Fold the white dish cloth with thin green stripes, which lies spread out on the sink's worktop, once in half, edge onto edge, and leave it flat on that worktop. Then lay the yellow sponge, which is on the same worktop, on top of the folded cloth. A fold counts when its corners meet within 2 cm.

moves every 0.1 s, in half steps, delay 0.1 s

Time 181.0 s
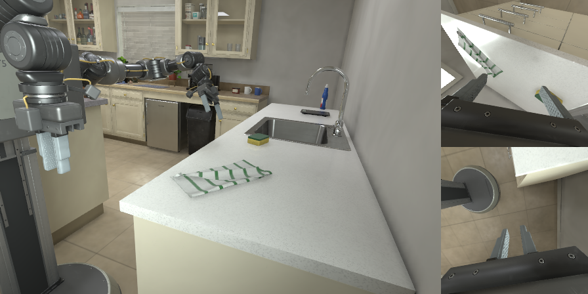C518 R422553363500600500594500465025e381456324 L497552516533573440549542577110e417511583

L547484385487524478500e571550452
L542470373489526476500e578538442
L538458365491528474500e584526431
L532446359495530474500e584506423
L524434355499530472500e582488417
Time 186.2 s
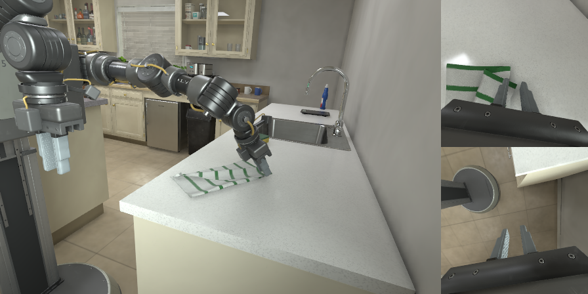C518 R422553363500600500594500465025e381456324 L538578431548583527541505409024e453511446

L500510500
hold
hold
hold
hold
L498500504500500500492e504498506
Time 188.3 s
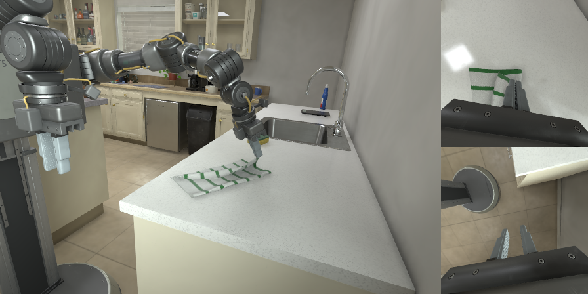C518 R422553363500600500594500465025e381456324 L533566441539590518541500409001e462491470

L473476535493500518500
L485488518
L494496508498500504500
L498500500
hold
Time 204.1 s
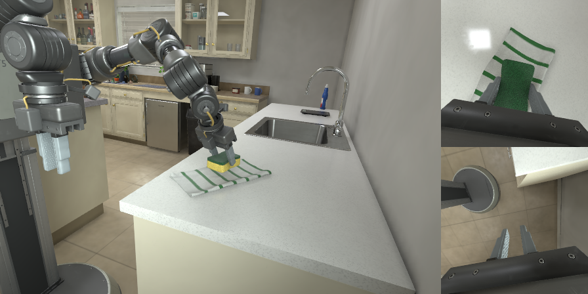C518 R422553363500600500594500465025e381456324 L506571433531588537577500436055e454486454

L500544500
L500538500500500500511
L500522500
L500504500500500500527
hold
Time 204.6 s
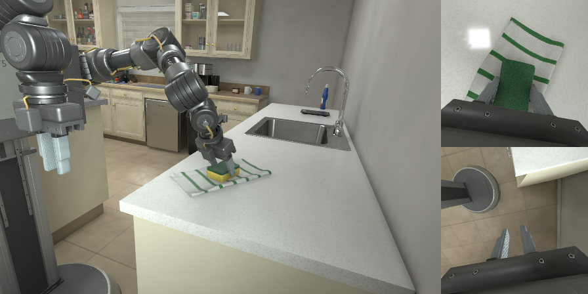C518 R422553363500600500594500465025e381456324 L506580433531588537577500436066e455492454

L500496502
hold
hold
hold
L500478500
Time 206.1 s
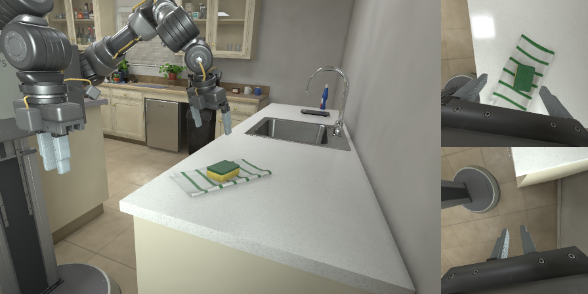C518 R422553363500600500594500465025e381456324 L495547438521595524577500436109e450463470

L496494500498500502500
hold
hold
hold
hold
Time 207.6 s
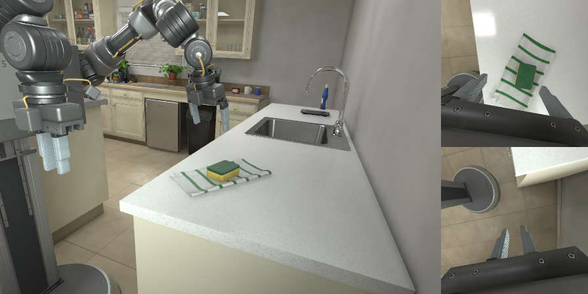C518 R422553363500600500594500465025e381456324 L494545438519596523577500436109e450461473

done
